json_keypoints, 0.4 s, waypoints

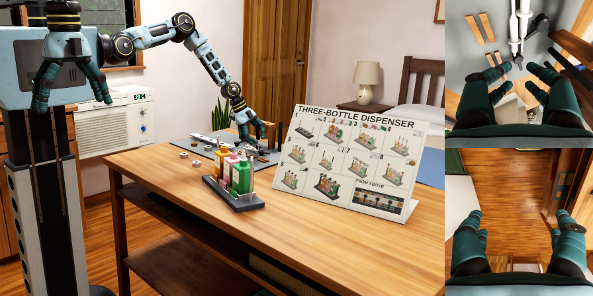R 549 -125 386, 1 0 -100, 0 100 0, 112, tips 19 -66 131, 19 66 131, -19 66 131, -19 -66 131. L 266 721 79, 38 30 -87, 7 93 36, 22, tips 18 19 131, 19 -19 131, -19 -19 131, -19 19 131. Base. Camera 1340 -444 548, -70 64 -31, 67 74 1
{"right": {"points": [548.2, -125.4, 506.3, 548.8, -191.3, 386.4, 549.0, -59.6, 386.3], "thumb": [18.6, -65.9, 131.2], "index": [18.6, 65.7, 131.2], "middle": [-18.6, 65.7, 131.2], "ring": [-18.6, -65.7, 131.2]}, "left": {"points": [219.8, 684.3, 183.7, 267.1, 740.1, 86.4, 264.1, 701.4, 71.6], "thumb": [18.1, 19.2, 131.1], "index": [18.6, -18.5, 130.7], "middle": [-18.6, -18.5, 130.7], "ring": [-18.6, 18.7, 130.8]}, "base": [0.0, 0.0, 0.000]}

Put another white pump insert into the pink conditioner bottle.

{"right": {"points": [556.4, -124.9, 501.9, 556.2, -190.9, 382.0, 556.4, -59.2, 381.8]}, "left": {"points": [225.3, 684.9, 181.6, 272.1, 740.6, 84.0, 269.0, 702.0, 69.3], "thumb": [18.0, 19.3, 131.2], "index": [18.6, -18.8, 130.8], "middle": [-18.6, -18.1, 130.6], "ring": [-18.6, 18.2, 130.8]}, "base": [-15.5, 0.0, 0.000]}
